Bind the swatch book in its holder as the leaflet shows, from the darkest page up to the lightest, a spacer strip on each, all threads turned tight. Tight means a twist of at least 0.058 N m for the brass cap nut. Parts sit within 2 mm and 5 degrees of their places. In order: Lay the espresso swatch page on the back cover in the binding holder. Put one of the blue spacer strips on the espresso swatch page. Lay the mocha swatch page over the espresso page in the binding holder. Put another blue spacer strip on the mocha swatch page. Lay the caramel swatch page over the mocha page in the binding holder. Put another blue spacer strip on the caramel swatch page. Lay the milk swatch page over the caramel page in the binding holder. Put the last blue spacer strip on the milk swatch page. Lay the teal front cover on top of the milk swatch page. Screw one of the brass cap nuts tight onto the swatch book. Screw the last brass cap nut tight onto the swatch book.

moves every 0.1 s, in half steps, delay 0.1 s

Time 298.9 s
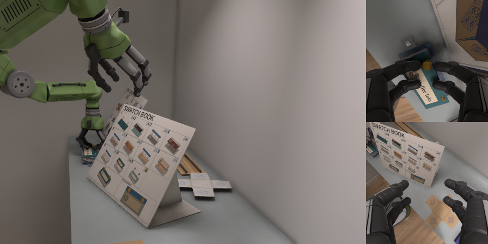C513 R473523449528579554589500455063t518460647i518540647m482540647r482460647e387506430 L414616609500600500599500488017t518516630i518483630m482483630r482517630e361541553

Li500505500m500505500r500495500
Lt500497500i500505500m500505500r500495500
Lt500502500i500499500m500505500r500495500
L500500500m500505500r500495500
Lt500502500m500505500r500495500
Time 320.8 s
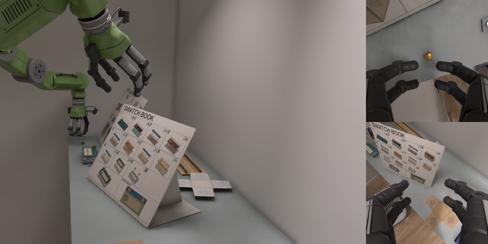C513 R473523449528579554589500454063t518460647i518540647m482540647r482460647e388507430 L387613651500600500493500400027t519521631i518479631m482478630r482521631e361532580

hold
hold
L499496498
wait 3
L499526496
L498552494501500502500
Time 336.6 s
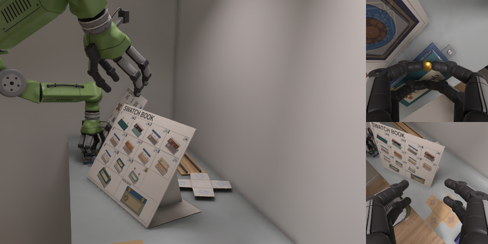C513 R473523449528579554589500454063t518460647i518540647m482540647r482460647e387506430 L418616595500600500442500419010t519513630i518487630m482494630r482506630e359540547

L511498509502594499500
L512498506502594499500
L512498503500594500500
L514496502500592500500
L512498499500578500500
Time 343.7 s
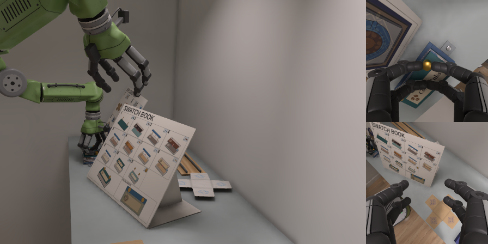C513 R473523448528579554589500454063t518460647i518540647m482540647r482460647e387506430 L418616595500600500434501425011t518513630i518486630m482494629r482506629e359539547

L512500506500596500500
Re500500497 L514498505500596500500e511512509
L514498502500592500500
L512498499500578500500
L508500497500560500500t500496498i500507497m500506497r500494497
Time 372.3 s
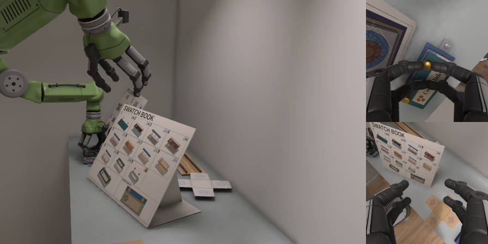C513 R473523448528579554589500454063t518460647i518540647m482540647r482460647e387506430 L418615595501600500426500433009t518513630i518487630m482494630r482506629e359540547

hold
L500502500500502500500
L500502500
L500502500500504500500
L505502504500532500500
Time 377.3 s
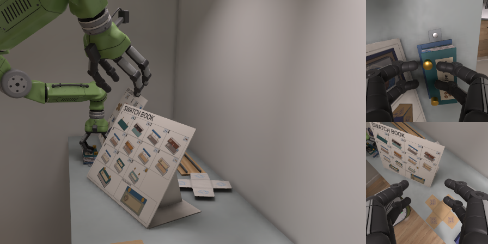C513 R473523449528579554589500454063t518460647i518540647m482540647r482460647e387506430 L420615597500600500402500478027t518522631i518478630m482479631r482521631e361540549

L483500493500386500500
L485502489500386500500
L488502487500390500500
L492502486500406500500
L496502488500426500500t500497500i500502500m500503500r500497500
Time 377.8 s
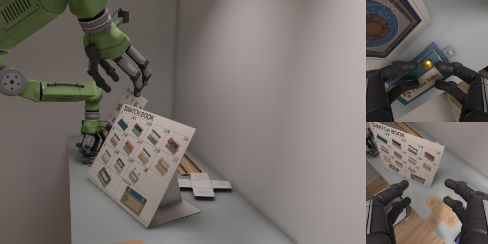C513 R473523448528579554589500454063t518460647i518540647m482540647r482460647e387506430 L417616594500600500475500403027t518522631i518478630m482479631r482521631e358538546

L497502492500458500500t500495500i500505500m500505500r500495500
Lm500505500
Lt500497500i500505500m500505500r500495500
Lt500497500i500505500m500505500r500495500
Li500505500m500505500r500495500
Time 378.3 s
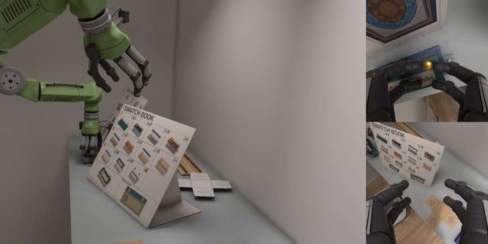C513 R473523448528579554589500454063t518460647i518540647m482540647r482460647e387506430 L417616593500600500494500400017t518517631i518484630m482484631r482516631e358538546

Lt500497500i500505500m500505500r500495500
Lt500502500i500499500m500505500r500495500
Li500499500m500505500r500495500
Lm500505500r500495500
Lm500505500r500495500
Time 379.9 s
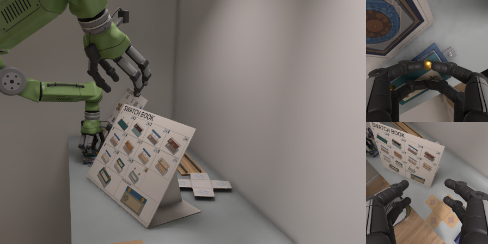C513 R473524448528579554589500454063t518460647i518540647m482540647r482460647e387506430 L417616594500600500465500406010t518514631i518487630m482494630r482506630e358538546

L497500500500500500500
Lt500495498i500508497m500506497r500494497
Lt500498499i500503499m500502499r500498499
Lt500501500i500499500m500499500r500501500
Lt500502500
Lt500502500i500498500m500498500r500502500
Lt500502500i500498500m500498500r500502500
Lt500505500i500494500m500493500r500507500
L500498500t500508500i500491500m500487500r500513500
Lt500505500i500494500
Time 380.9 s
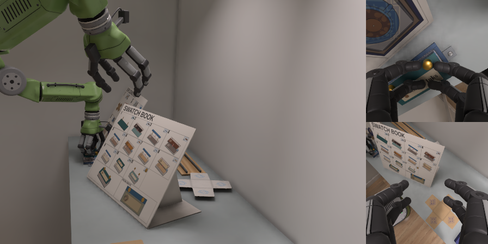C513 R473524449528579554589500454063t518460647i518540647m482540647r482460647e387506430 L417616594500600500465500406021t518519631i518482631m482489630r482511630e358538546

Lt500501500i500498500
hold
hold
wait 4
L497476500
L497452502
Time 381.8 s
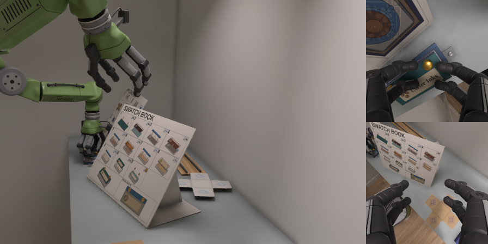C513 R473523448528579554589500454063t518460647i518540647m482540647r482460647e387506430 L417616594500600500465500406027t518522631i518478631m482479630r482521630e358538546

L489434513e497490500
L480426527
L469428542
L458436555
L456444562
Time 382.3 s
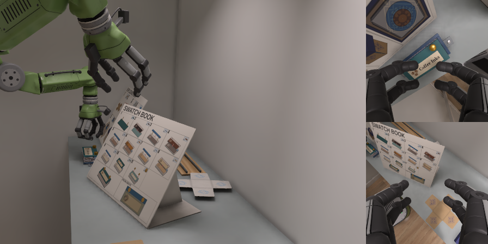C513 R473523448528579554589500455063t518460647i518540647m482540647r482460647e388507430 L413599600500600500465500406027t518521631i518478631m482479630r482521630e357535547

L456448562
L463456551
L471466536
L484480519
hold
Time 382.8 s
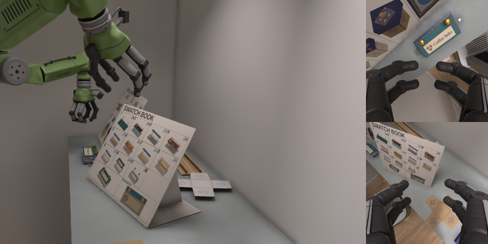C513 R473523449528579554589500454063t518460647i518540647m482540647r482460647e388507430 L403587614500600500465500406027t518521631i518478631m482479630r482521630e357530552

L497498500
hold
hold
L499498498
hold
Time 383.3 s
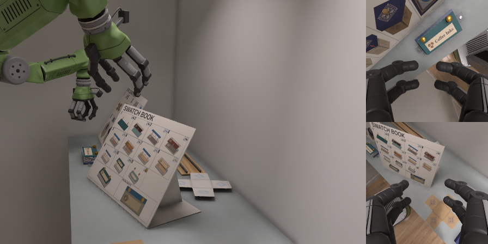C513 R473523448528579554589500454063t518460647i518540647m482540647r482460647e388507430 L402586615500600500465500406027t518521631i518478631m482479630r482521630e358530552

hold
hold
hold
hold
hold
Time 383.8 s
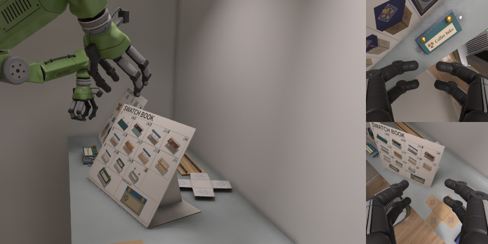C513 R473523449528579554589500454063t518460647i518540647m482540647r482460647e388507430 L403586615500600500465500406027t518521631i518478631m482479630r482521630e358530552

done
